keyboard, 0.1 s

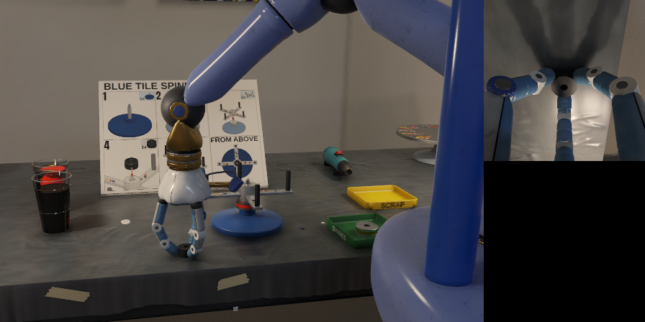R -97 379 873, 0 100 1, -42 1 -91, 26, tips 0 -21 147, 17 10 146, -19 11 147. Base. Camera 395, 0 24 97, 100 -1 0

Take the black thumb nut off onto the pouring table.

> d1 r1 s1 z3 thumb 0 -2 0 index 2 0 0
